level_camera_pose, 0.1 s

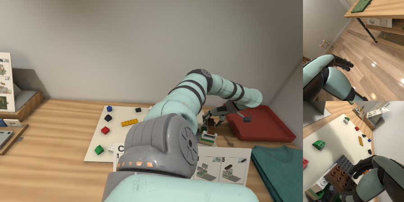R 330 526 505, 0 100 1, -97 0 24, 39, tips 13 13 104, 20 65 105, 5 65 105. L -297 523 -210, 5 100 0, 99 -5 -11, 81, tips 13 10 103, 18 -89 104, 3 -89 105. Base. Head -84 38. Camera 1445, 4 62 78, 100 -6 0
R582631376500600501403500524039t500500500i500500500m500500500 L426631197505600500599495489081t500500500i500500500m500500500 B500500500 E500500

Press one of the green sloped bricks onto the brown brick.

R577627375500600501401500514042t500498500i500502500m500503500 L426631197505600499599495489081
